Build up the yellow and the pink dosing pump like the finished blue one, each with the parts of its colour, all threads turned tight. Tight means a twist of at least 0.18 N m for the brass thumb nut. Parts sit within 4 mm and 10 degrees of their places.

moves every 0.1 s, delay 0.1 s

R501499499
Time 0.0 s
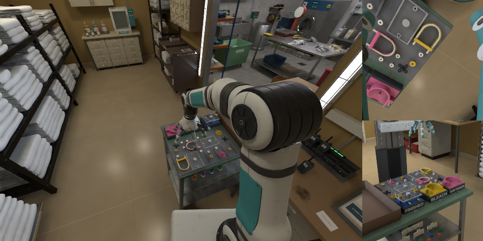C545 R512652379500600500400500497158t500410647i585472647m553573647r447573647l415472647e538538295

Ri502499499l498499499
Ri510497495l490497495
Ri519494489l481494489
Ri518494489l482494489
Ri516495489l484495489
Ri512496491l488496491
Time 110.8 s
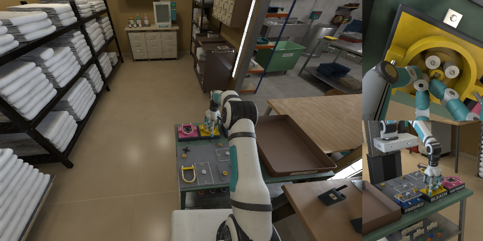C545 R555686432501600495409503541016t500483647i604466637m509512646r490514647l392465634e551580342

Rt500497500i500500501m504506501
Rr499501500
Rm504506502
R501497498t500499500
R501486498m503505503
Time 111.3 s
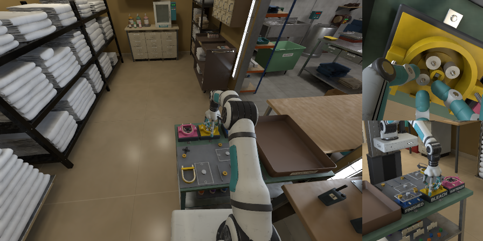C545 R556686431501600495409503541024t500481646i603467638m512516646r488516647l392465634e551580341

R500474498
R496473491500502500500i505498496m499500500l498499498
R490479482500506500500i508497494m498498499l497499497
R483490470499511500500i508497493l496499497
R478500461499515499500i505498495m499498499l497499497
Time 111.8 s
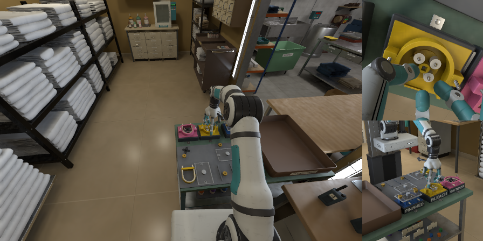C545 R551675424501600495413504549025t500480647i609464633m513518648r488516647l390464631e549568335

R476506456499519499500i503499497
R475507455499522500500i504499496
R476507455499525500500i504499496l496499496
R475507455498526499500i503499498l496499496
R475508455498527500500
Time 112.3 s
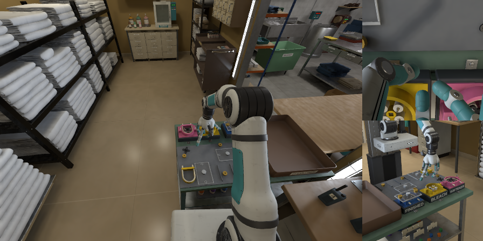C545 R537679399500600493442506581024t500480647i610464632m512517647r488516647l390464632e543555323

R475508455498527500500i503499497l496499496
R476507455498527500500l496499496
R476507455498526500500
R476507455498524501500
R475507455498523501500
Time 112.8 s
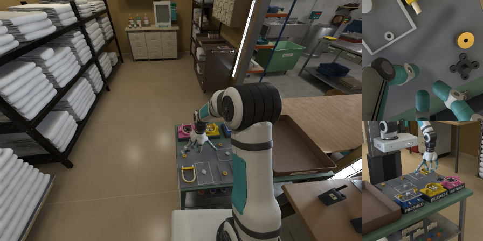C545 R523684374496600491488509599024t500480647i612463629m512517647r488516647l391465632e539547312

R476507457499519501500
R479507460499515501500
R484505468499510501500
R488503477499505500500
R494501488499502500500
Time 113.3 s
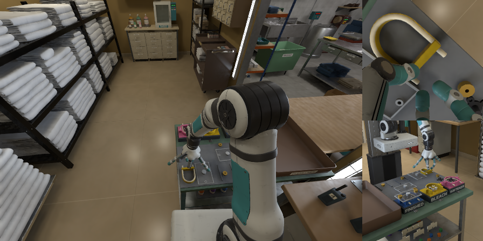C545 R513688356494599491513510599024t500480647i613463629m512517647r488516647l391465632e535543305

R499500496
R501499499500500501500
hold
hold
R502511500
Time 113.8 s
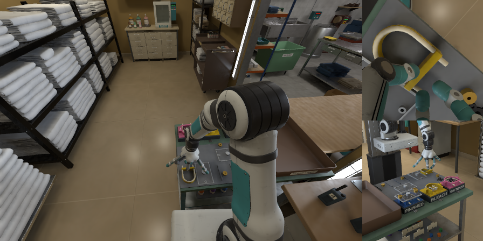C545 R511688354493599490514511598024t500480647i613463629m512517647r488516647l391465632e535543304

R502521500t500502500m498498500r501498500l497499497
R501521500t500505500m496495500r503496500
R501515499t500505500r503496500
R501507498t500505500m496495500r503496500
Rt500500499m496495500r500499500
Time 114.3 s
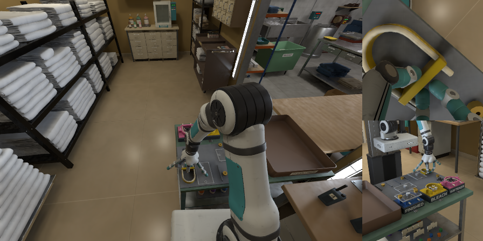C545 R512697354493599490514511598015t500485647i613463629m509512647r491513647l391465632e533547311

R501499499t500499499m496495499
Rm496494499
Rt500502500m499498499r502498499
Rt500506498i498501502m498497498r504496498l498499498
Rt500510495i494502505m497495496r505493496l501500501
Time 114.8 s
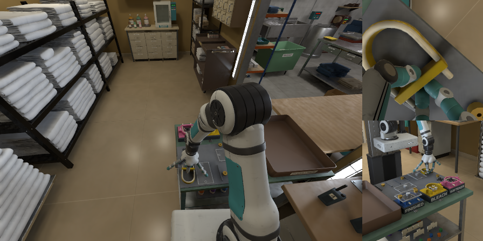C545 R512697354493599490514511598011t500484647i612463630m506509647r492511647l391465633e533547311

Rm496493495r505493496l504501503
R501498499t500509495i494502505m495493495l506502505
R501491500t500508496i494502505l506502505
R502484502i494502505l506502505
R506482510500499500500i494502504l504501503
